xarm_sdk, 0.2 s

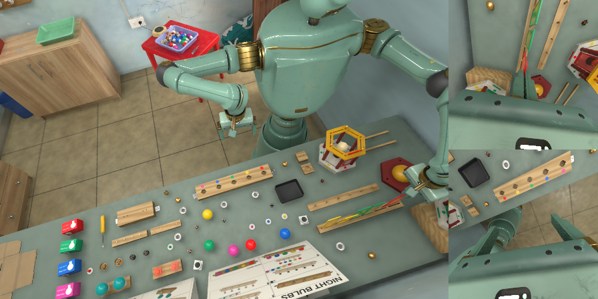R 337 -320 309, -1 0 -100, 0 -100 0, 110. L 624 223 218, 1 0 -100, -99 -17 -1, 2. Base. Camera 832 -340 1042, -51 -5 -86, 10 99 -11
right.set_servo_cartesian([337.2, -319.6, 309.2, -179.7, 0.6, 0.1])
right.set_gripper_position(850)
left.set_servo_cartesian([624.0, 223.1, 218.0, -179.6, 0.0, -80.2])
left.set_gripper_position(14)
base.move(0.0, 0.0, 0.0)

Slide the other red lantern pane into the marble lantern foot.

right.set_servo_cartesian([337.4, -319.8, 309.1, -179.7, 0.6, 0.1])
left.set_servo_cartesian([622.5, 222.8, 268.7, -179.8, 0.1, -80.1])
left.set_gripper_position(0)
